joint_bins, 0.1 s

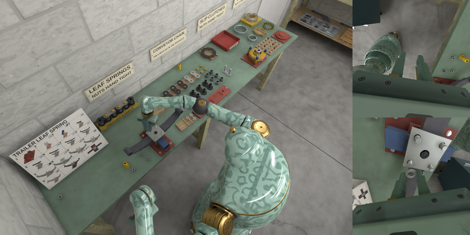R joints 107 1 -98 34 145 -104 142, 652 -42 156, -5 24 -97, -98 -22 0, 23. L joints 150 72 -118 125 -109 120 -97, 383 328 245, 0 0 -100, 96 -29 0, 27. Torso joints 248. Base. Camera 198 398 1268, 27 -46 -85, -86 -51 0

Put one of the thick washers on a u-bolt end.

128 127 128 127 128 128 127 1 128 128 128 128 128 128 128 62 128 128 128 128
